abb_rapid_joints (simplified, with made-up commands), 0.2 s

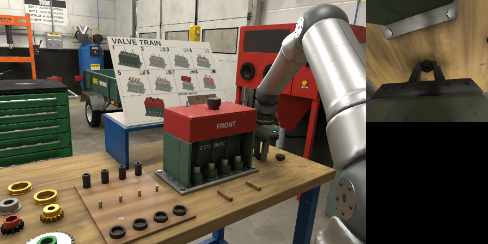R joints 41 50 6 76 -6 53 -114, 541 -380 9, 0 0 -100, 99 -17 0, 28. Torso joints 460. Base. Camera -55 367 366, 80 -54 -26, -55 -83 4
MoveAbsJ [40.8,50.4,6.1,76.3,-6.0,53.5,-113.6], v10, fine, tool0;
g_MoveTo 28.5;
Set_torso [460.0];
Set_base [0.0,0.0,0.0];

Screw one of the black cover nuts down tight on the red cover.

MoveAbsJ [40.8,50.1,6.1,76.2,-6.0,53.8,-113.6], v20, fine, tool0;
g_MoveTo 0.3;
Set_base [0.0,-0.1,0.0];
